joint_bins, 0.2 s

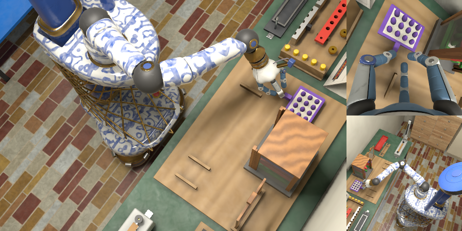R joints 22 73 79 92 73 -68 -13, 673 193 920, 56 -1 -83, -1 -100 0, 26, tips 0 -28 147, 15 9 147, -15 9 147. Torso joints 528. Base. Camera 855 -412 2305, -29 22 -93, 80 58 -11

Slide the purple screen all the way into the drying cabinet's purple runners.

122 130 126 123 128 128 129 46 128 128 128 128 128 128 128 128 128 128 128 128 128
